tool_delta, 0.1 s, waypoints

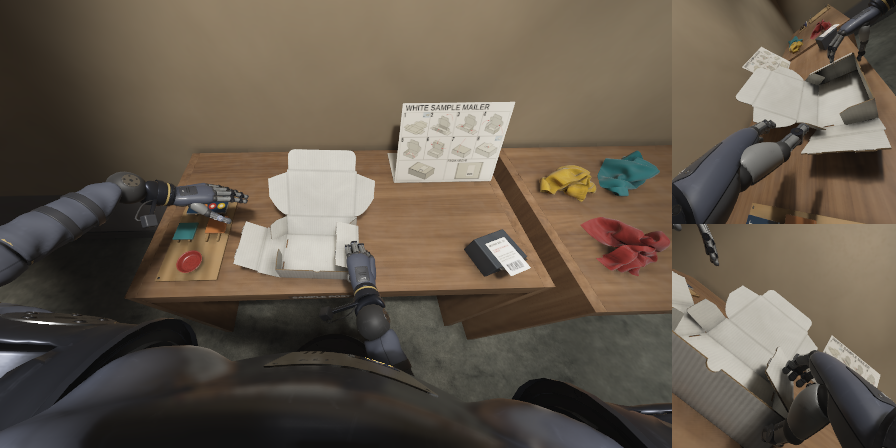R 45 640 271, -7 86 51, -8 -51 85, 75, tips 15 2 125, 21 94 125, 4 90 125, -12 85 122, -26 84 111. L -359 568 398, 12 99 6, -86 14 -49, 50, tips 76 -74 93, 25 -135 105, 4 -142 113, -15 -129 112, -35 -109 99. Base. Head 8 57. Camera 720, 0 84 54, 100 0 0

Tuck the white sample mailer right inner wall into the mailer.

R500498502500501500497t500501500i500496500m500499500r500500500l499503499 L499500501500500500477t480470481i501493493m500492492r498488489l495487487 B500500500 E503498
